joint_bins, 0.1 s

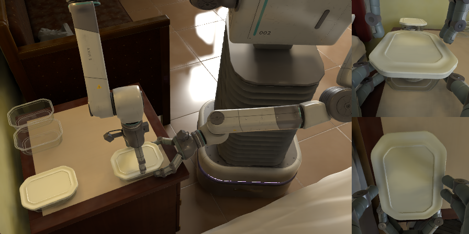R joints -8 123 -20 112 -72 33 -9, 435 -461 623, 0 0 -100, -91 -41 0, 97, tips 0 -58 146, 12 55 147, -12 55 147. L joints 57 -12 -93 71 144 23 -13, 417 -412 573, 39 -89 -23, -91 -40 0, 90, tips 0 57 145, 12 -53 147, -12 -48 146. Torso joints 92. Camera 1012 -318 1424, -68 -2 -73, -4 100 1

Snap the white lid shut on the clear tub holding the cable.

128 128 128 128 128 128 128 181 128 129 128 128 128 128 128 128 128 128 128 128 128 128 128 128 152 128 128 128 128 128 128 128 128 128 128
